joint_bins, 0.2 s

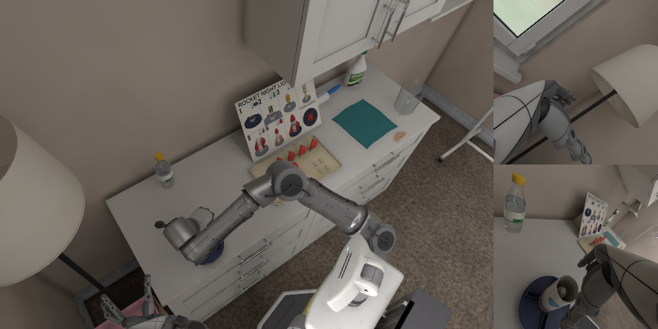R joints 131 12 -102 80 122 -101 157, 568 104 177, 0 0 -100, 22 -98 0, 72, tips 9 -9 133, 17 111 135, 6 47 81, -11 43 71. L joints 14 126 -33 143 -14 -65 -135, 545 407 319, 94 -35 5, -34 -94 -3, 104, tips 9 10 133, 25 -112 135, 7 -113 135, -11 -113 131. Torso joints 556. Base. Camera 139 393 1333, 35 -43 -83, -76 -65 2

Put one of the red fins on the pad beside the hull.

135 134 120 140 131 138 125 140 129 134 128 128 123 128 128 128 128 128 128 128 127 127 128 128 127 127 128 255 128 128 128 128 128 128 128 128 128 128 128 128 129 128 128 128
